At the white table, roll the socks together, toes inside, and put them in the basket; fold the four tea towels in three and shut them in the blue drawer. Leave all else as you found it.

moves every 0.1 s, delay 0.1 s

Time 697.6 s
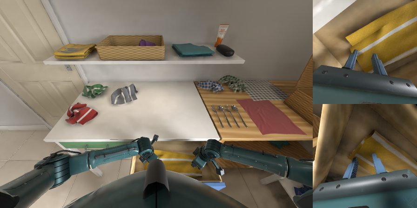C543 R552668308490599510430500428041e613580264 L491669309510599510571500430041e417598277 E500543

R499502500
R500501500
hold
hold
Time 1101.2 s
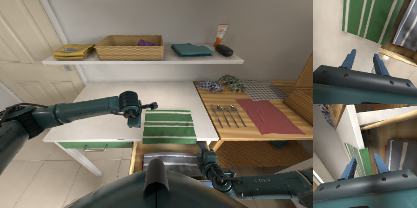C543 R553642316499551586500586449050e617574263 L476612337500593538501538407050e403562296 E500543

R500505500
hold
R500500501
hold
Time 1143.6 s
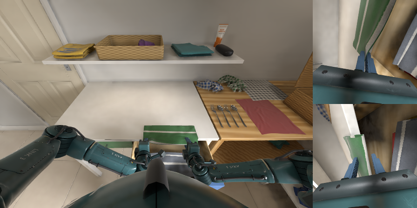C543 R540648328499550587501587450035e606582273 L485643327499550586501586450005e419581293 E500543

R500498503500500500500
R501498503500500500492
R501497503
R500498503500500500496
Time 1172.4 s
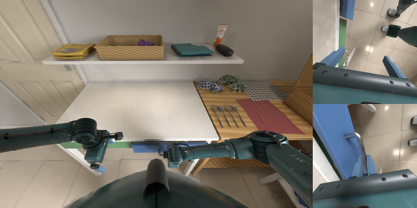C543 R517665317499593537502537407012e586583289 L444627299500600505501505400110e375555270 E500543

R502499507502501500500
R502499504
hold
hold
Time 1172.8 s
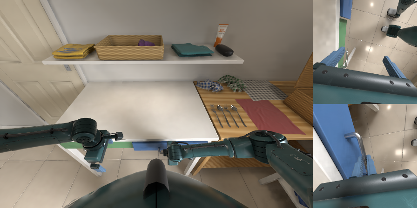C543 R517665320499592539502539408012e585583289 L444627299500600505501505400110e375555270 E500543

R502500502
R502499504
R502499505
R502499505
R502499505
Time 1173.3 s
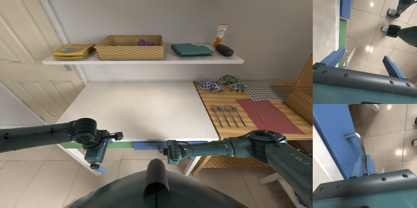C543 R517665321499592539502539408012e585582289 L444627299500600505501505400110e375555270 E500543

R502499505
R502499505
R501499505
R501499506
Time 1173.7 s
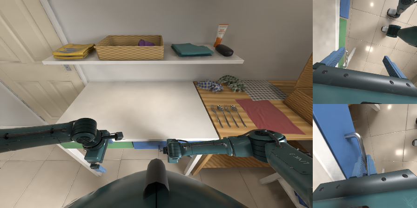C543 R517665323499592539502539408012e585582290 L444627299500600505501505400110e375555270 E500543

R501499506
R501499505
R501499505
R501499505
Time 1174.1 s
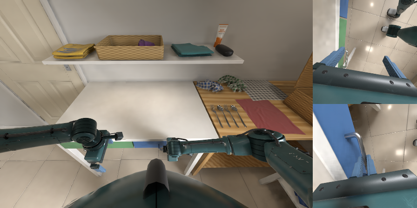C543 R517665324499592539502539408012e584582290 L444627299500600505501505400110e375555270 E500543

R501499507
R500500500500500500500
R501500500501501500500
hold
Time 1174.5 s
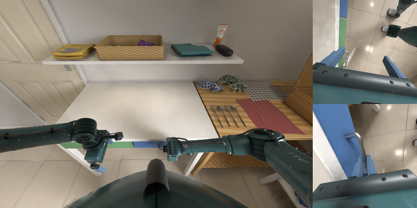C543 R517665324499592538502538408012e584582290 L444627299500600505501505400110e375555270 E500543

hold
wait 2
R501500501500501500514
R501499501501501500500
hold
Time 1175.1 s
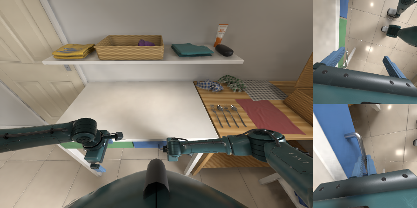C543 R517665324499592539501539408014e584582290 L444627299500600505501505400110e375555270 E500543

hold
hold
hold
R500497498
R500493495
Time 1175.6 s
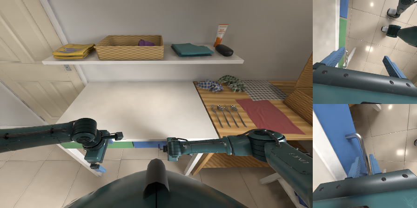C543 R517664325500592540501540408026e584582290 L444627299500600505501505400110e375555270 E500543

R499485493499500500500
R499480491499500500503
R502477489498499500500
R506478486497500500504
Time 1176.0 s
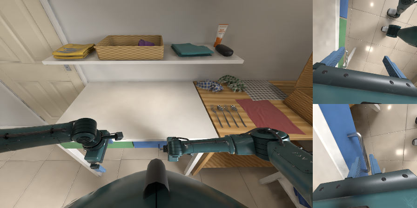C543 R517659322499592539501539408029e586580290 L444627299500600505501505400110e375555270 E500543

R510479486496500500500
R511480485495500500504
R512479486495500499500
R513479486495500499506
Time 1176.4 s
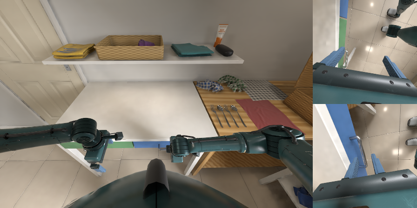C543 R520650316499594534501534406037e593576290 L444627299500600505501505400110e375555270 E500543

R514481486495500500500e516485498
R515482486495501500512
R518484488495501500500
R521486491495500500516
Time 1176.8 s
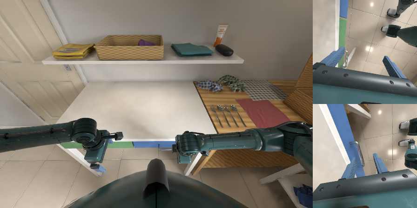C543 R526641310500596527501527404052e599570288 L444627299500600505501505400110e375555270 E500543

R524488492494500500500
R524488492494500500517
R524488491495500500500
R524489491495500500517
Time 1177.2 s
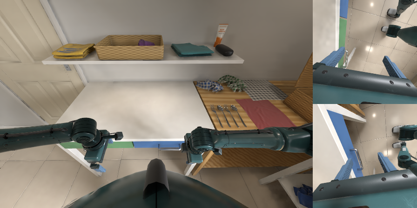C543 R536635306500598520501520402077e608564283 L444627299500600505501505400110e375555270 E500543

R524488492495500500500
R524488492494500500516
R523489492495500500500
R521490492495500499508
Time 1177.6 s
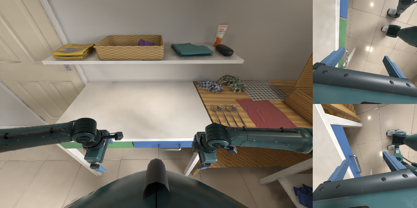C543 R546630303500599512501512401102e617558276 L444627299500600505501505400110e375555270 E500543

R516492494496500499500
R511495497
R505497499499500500500
hold
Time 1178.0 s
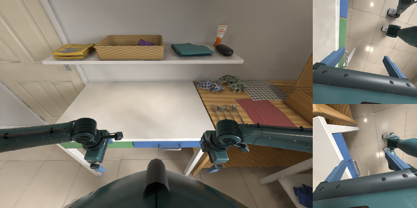C543 R553627300500600507501507400110e621554270 L444627299500600505501505400110e375555270 E500543

R500500500
hold
hold
hold
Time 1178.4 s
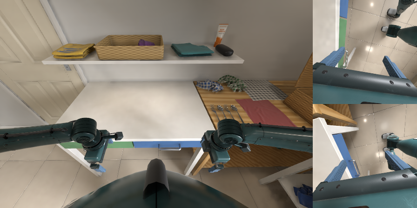C543 R553627300500600507501507400110e622554270 L444627299500600505501505400110e375555270 E500543

hold
hold
hold
hold
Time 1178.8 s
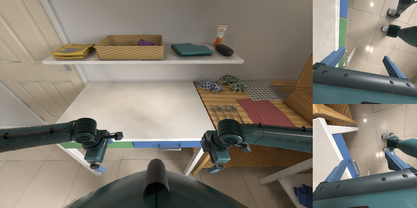C543 R553627300500600507501507400110e622554270 L444627299500600505501505400110e375555270 E500543

done
